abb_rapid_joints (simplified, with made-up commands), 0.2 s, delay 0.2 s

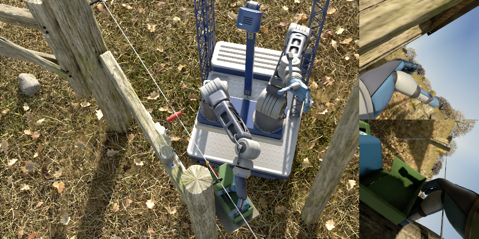R joints -10 25 34 60 -65 52 -14, 810 68 1055, 62 -61 -50, 70 71 0, 81, tips 12 -8 104, 18 85 106, 3 86 105, -10 85 102. L joints -17 -34 -13 98 83 -19 3, 494 225 1357, 83 -33 45, -34 -94 -8, 81, tips 13 10 103, 18 -89 104, 3 -89 105, -11 -90 102. Torso joints 224. Camera 1373 213 2888, -42 -20 -89, -27 96 -9
T_ROB_R: MoveAbsJ [-9.5,25.2,33.8,59.7,-65.0,52.3,-13.9], v10, fine, tool0;
T_ROB_R: g_MoveTo 80.6;
T_ROB_R: Set_thumb [12.4,-8.0,104.0];
T_ROB_R: Set_index [17.5,85.2,105.5];
T_ROB_R: Set_middle [3.2,85.6,105.3];
T_ROB_R: Set_ring [-10.5,85.2,101.7];
T_ROB_L: MoveAbsJ [-16.6,-34.5,-12.9,97.7,82.8,-19.5,3.2], v10, fine, tool0;
T_ROB_L: g_MoveTo 80.6;
T_ROB_L: Set_thumb [12.6,10.3,103.3];
T_ROB_L: Set_index [17.8,-89.0,104.3];
T_ROB_L: Set_middle [3.4,-89.5,105.3];
T_ROB_L: Set_ring [-10.6,-90.1,102.1];
Set_torso [223.5];

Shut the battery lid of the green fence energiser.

T_ROB_R: MoveAbsJ [-11.1,23.6,33.9,62.9,-64.2,53.4,-10.0], v150, fine, tool0;
T_ROB_R: g_MoveTo 79.2;
T_ROB_R: Set_thumb [13.4,-5.9,104.8];
T_ROB_R: Set_index [17.6,85.5,105.0];
T_ROB_R: Set_middle [3.2,85.1,104.7];
